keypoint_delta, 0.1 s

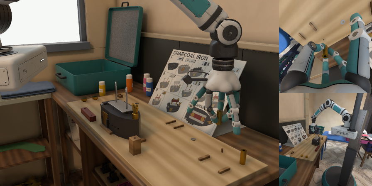R 236 298 731, 1 100 0, 86 -1 52, 11, tips 0 -13 146, 94 -30 143, 7 11 147, -8 12 147, -90 -29 145. Base. Camera 428, 0 29 96, 100 1 0

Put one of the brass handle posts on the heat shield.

R459468528509499505490500494t500509495i498501501m495493496r504492496l501500500 B500500500
